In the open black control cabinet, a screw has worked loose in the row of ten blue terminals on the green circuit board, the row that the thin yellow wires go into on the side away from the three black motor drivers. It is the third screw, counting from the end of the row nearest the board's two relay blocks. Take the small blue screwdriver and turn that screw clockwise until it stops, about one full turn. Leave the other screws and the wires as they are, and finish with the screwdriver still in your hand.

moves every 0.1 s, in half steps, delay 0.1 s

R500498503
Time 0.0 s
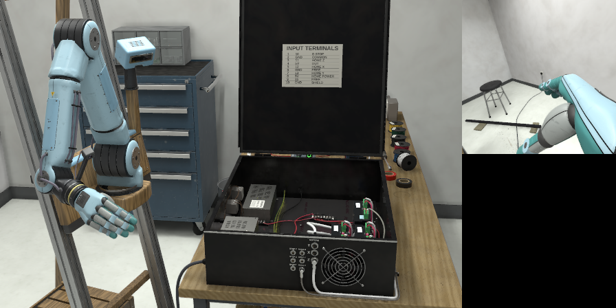C520 R437659571583556498520468408096t515488623i521606624m504606625r487607622l472604602e399562645

Rm500498500
Ri498500500m500481499r500489501l500498501
Ri496500500m500456485r500458494l502476507
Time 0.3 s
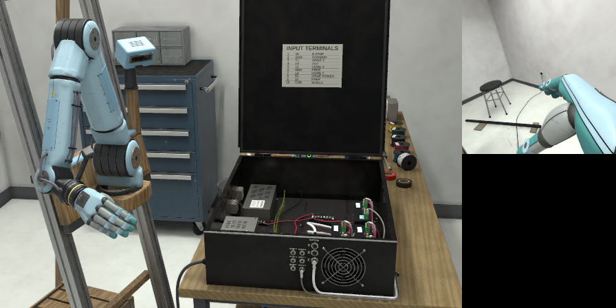C520 R437659571583556498520468408096t515488623i521606624m504601625r487604622l472604603e399562645

Ri495500500m502445462r502437467l506446496
Rm502459456r503450448l507439468
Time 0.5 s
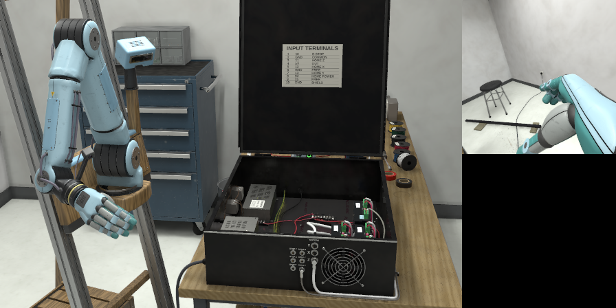C520 R437659571583556498520468408080t515488623i517606624m504561609r488562613l474576609e399562645

Ri498500500m502483469l505462455
Rl501489465
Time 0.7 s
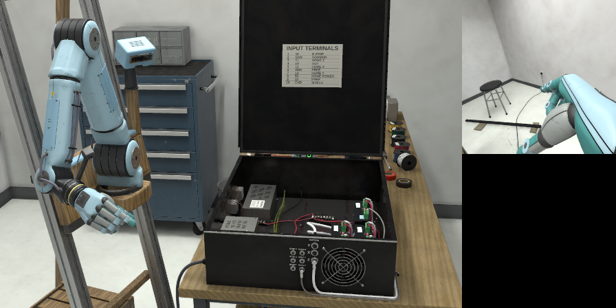C520 R437659571583556498520468408071t515488623i516604624m506544581r490540575l479538577e399562645

Rm500499494l500500486
Ri499500500m500500496r500501495l500501494
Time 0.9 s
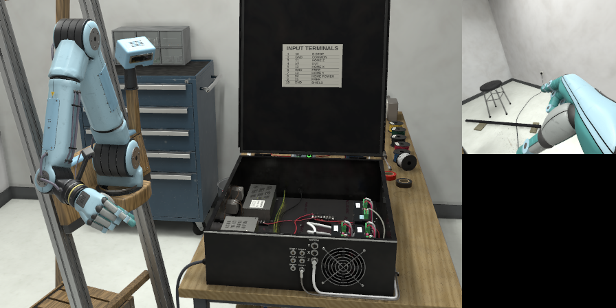C520 R437659571583556498520468408072t515488623i515605624m506544577r490540571l478538563e399562645

R512498506t500503501i500496501
R529498514501498502500t500507501i500493501
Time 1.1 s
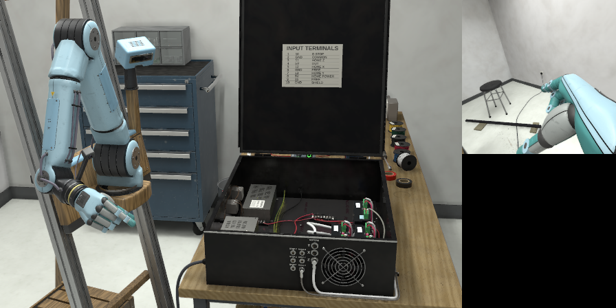C520 R438659571583556498520468408071t515488623i515604624m506544575r490540567l478539561e399562645

R560498526501494504500t500510501i500491501r500500499
R589498540502490506500t500511500i500490500
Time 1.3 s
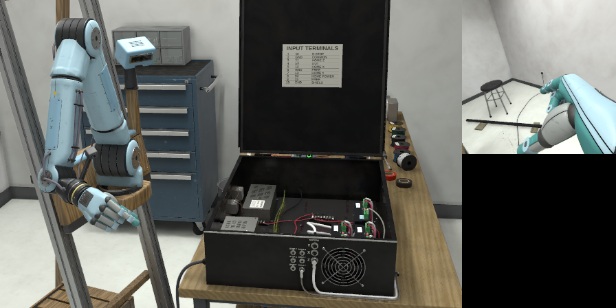C520 R442659573582557500521468408061t515495624i515598625m506544575r490541566l478539560e401561646

R613496553500486507500t500509499i500490496
R627496563501484509500t500509494i500490491
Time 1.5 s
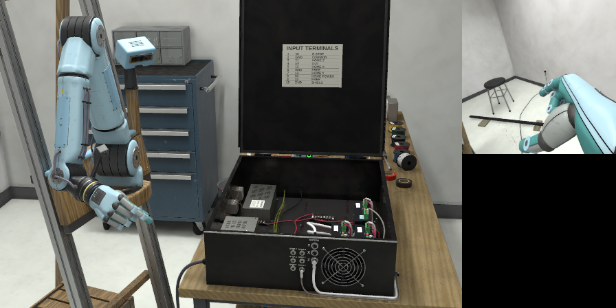C520 R451659577581558503526469408051t515501624i515590624m506544575r490540566l478539560e404560649

R629498569501482512500t500510488i500491487
R630498575501480512500t501511484i501491486
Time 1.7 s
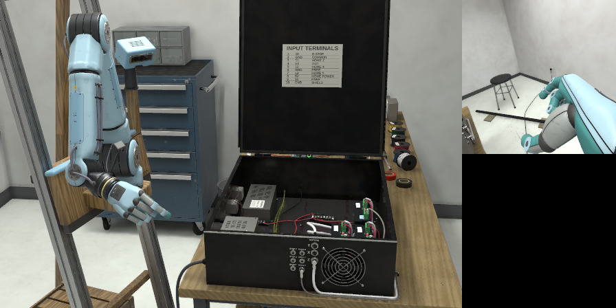C520 R462659582579561507531470410040t515508619i515583616m506544575r490540566l478539560e407559652

R628500579502478513500t501510488i501491491
R628500582502478513500t500509493i501490496
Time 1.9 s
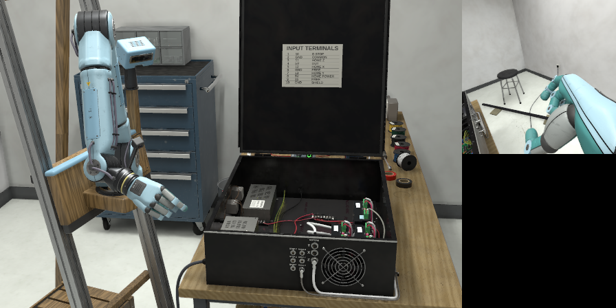C520 R473660589576564512538472412030t517515609i516577608m506544575r490540566l478539560e410558656

R624500584500478514500t501510498i501494500
R624500587500476514500t500505499i500495500
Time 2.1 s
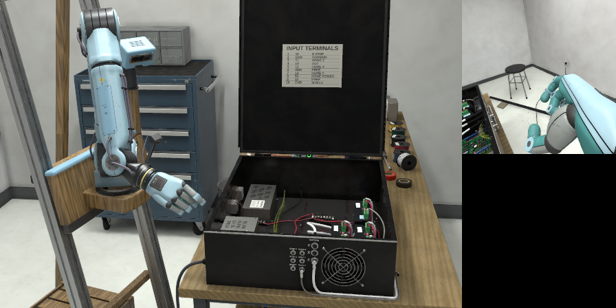C520 R484660596572567518545474414022t516521607i517571608m506544575r490540566l478539560e413557659

R621502589500476514500i500497500
R620502592499476516500
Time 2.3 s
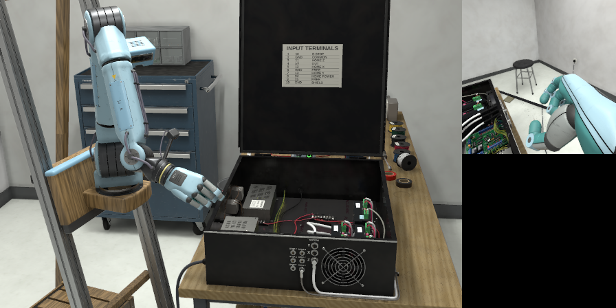C520 R492660602569569522550476417019t517523606i517570608m506544575r490540566l478539560e415557660

R617504594498476514500t500501500
R616506597496474515500t501500500
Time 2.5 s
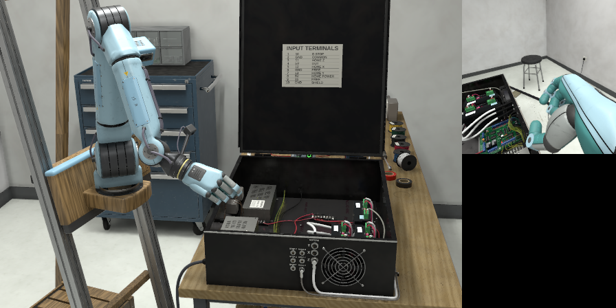C520 R505661612563573527559478422018t516523606i517569608m506544575r490540566l478539560e418556663

R615508598496474515500t501503499i501495498m500500499r500500499l500500499
R614508601497474517500t500501500i500499500m501500500r500499500
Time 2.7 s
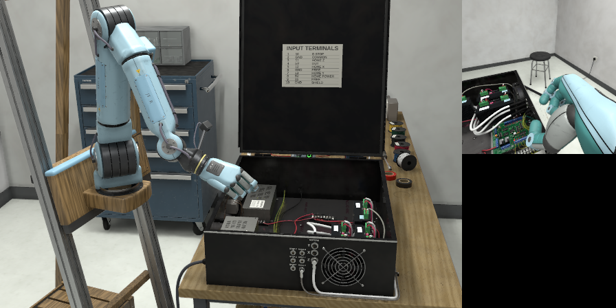C520 R515662620557576531566481427017t517524606i517568607m506544574r490540566l478539560e421557663

R613508602496474515500t500502500i500498500m501500500r500500499
R611510603494474516500i500502501m500500501r500500501
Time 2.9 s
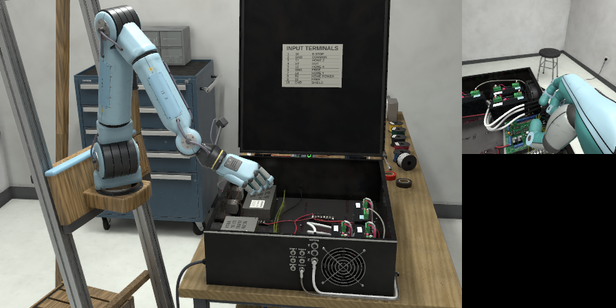C520 R524663629551579535572483433015t517525606i517567607m507544574r490540566l478539559e425557662

R609514604494472516500m499500500
R608514605494472516500
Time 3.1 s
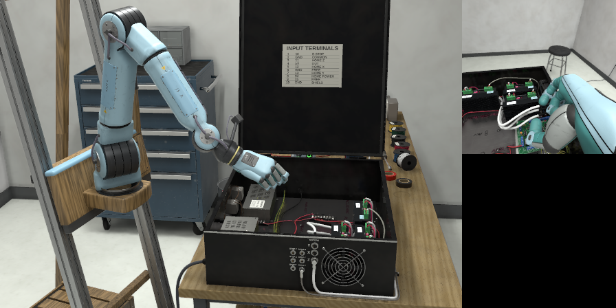C520 R531664636545581536577485437014t517526606i517567607m507544574r490540566l478539559e427558662

R608516605493474515500
R606518606490474514500r500500499
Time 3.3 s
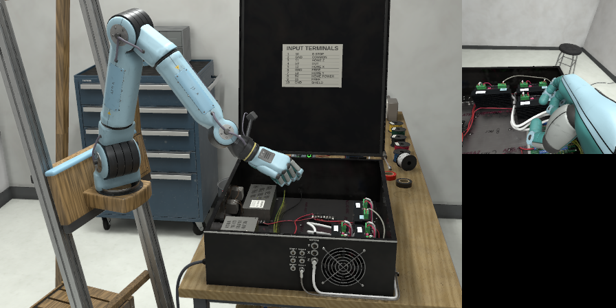C520 R543666647536585539583489446015t517526606i518568608m506544574r490540567l478539559e435560658

R606522609490474514500
R601526610490474514500
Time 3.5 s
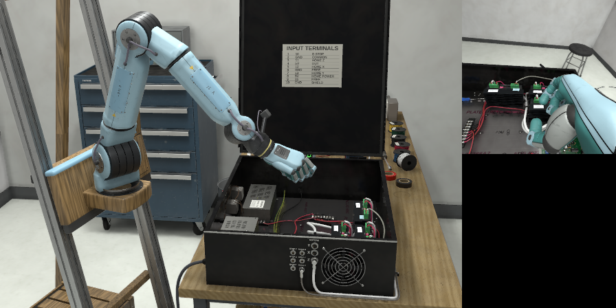C520 R552668656530587539588491453015t517526606i518568608m506544574r490540566l478539559e441563657

R601530610490474514500
R600532611489474512500
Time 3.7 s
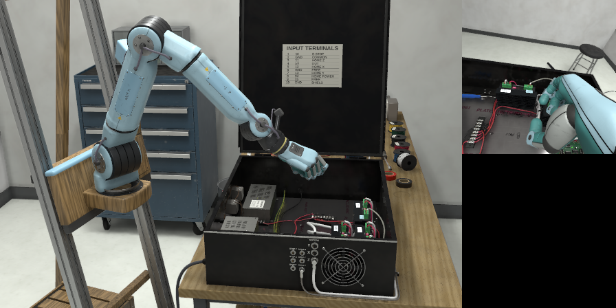C520 R560671665523590538592494460015t517526606i518568608m506544574r490540566l478539559e449567655

R597536611488474511500
R594540610488474511500
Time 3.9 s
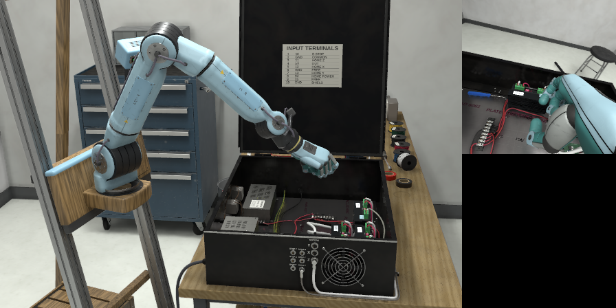C520 R567674672518591537594496466015t517526606i518568608m506544574r490540566l478539559e453569654

R594546610488476511500
R593552608487476509500
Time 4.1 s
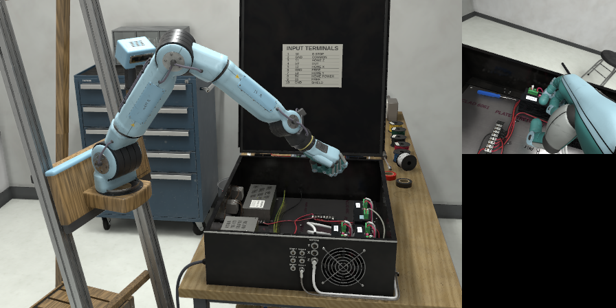C520 R577679684510593535597499475015t517526606i518568608m506544574r490540566l478539559e467578653

R587560607487478509500e611586523
R584568602486478508500e608592529
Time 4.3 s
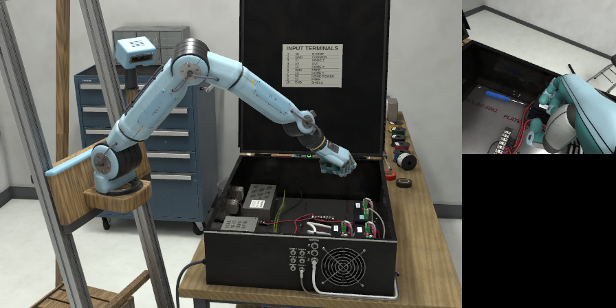C520 R584684693505595531598501482015t517526606i518568608m506544574r490540566l478539559e477585654

R579580596489482505500e604596540
R574590592492486503500e595596553
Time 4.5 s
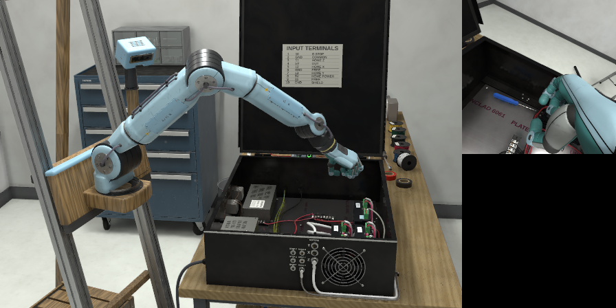C520 R591690702501596528599503488015t517526606i518568608m506544574r490540566l478539559e486593657

R562594579494492502500e581588556
R549592563e566578556
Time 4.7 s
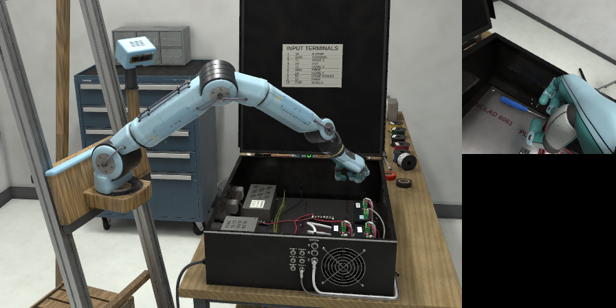C520 R597699709499596526600504492015t517526606i518568608m506544574r490540566l478539559e494602662

R534578542e548560547
R522562528e532544536
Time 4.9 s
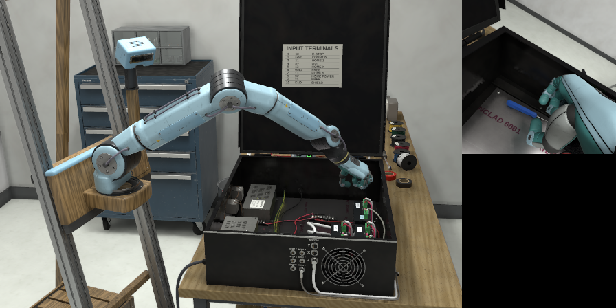C520 R601706713498597526600504492015t517526606i518568608m506544574r490540566l478539559e499608666

R513540515e520528522
Re511514512
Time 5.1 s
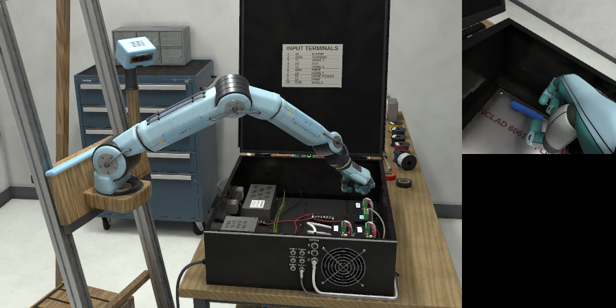C520 R602710715499597526600504492015t517526606i518568608m506544574r490540566l478539559e500609667

hold
hold
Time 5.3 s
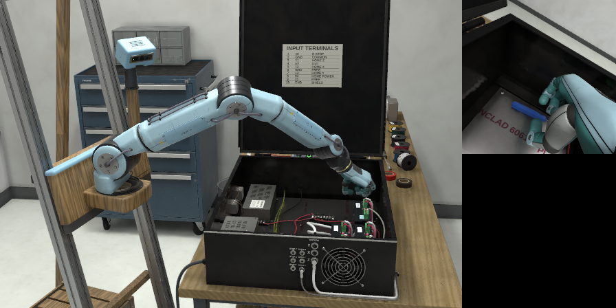C520 R603712715499597526600503492015t517526606i518568608m506544574r490540566l478539559e501611669

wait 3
R497496500
R496494498
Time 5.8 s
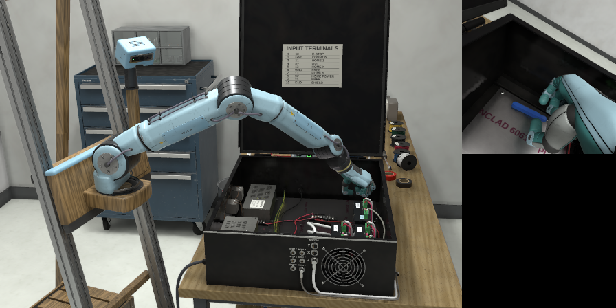C520 R603712715499597526600503492015t517526606i518568608m506544574r490540566l478539559e501611669

hold
hold
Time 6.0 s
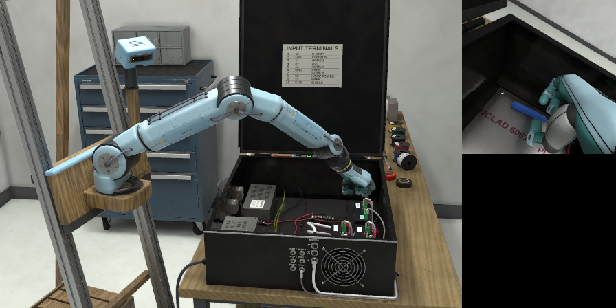C520 R602711715499597526600503492015t517526606i518568608m506544574r490540566l478539559e501611669

hold
R500500503
R506512515
